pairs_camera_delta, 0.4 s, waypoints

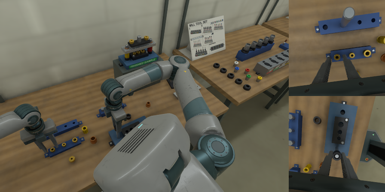R -133 153 859, -4 69 73, 52 64 -57, 28. L -457 250 852, -5 69 72, 85 -35 39, 40. Base. Camera 862, 5 -69 -72

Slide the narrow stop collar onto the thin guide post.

R: position x=-3 y=+47 z=+50 rotation rx=+0.0 ry=-0.1 rz=+0.1 grip=-28 | L: position x=+0 y=+0 z=+0 rotation rx=-0.1 ry=-0.1 rz=+0.0 | base forward=+0 left=+0 turn_left=+0.0
